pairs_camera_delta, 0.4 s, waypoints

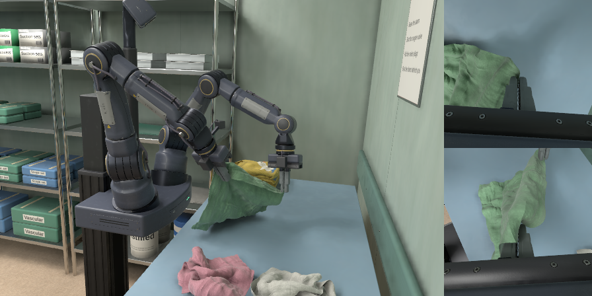R 11 90 1158, 44 70 56, 77 4 -64, 2. L 218 142 1284, -1 100 3, 88 2 -47, 2. Base. Camera 1409, 3 -97 -24

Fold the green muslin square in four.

R: position x=-17 y=-31 z=-7 rotation rx=-7.4 ry=-7.8 rz=+0.9 grip=-2 | L: position x=-20 y=-53 z=+15 rotation rx=-3.1 ry=-3.2 rz=+0.5 grip=+1 | base forward=+0 left=+0 turn_left=+0.0
